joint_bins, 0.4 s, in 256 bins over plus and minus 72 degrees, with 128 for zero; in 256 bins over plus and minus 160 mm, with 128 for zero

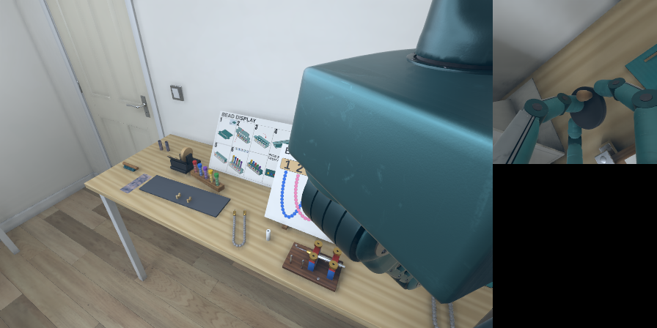R joints 83 34 54 79 -44 77, 275 -634 97, 37 -59 -71, -74 28 -61, 33, tips 0 3 146, 30 17 152, -32 18 152. Torso joints 740. Base. Camera -87 198 738, 79 -27 -56, -34 -94 -3

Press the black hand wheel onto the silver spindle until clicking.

132 131 137 121 115 93 31 128 129 128 128 128 128 128 128 128 128 128 128 128
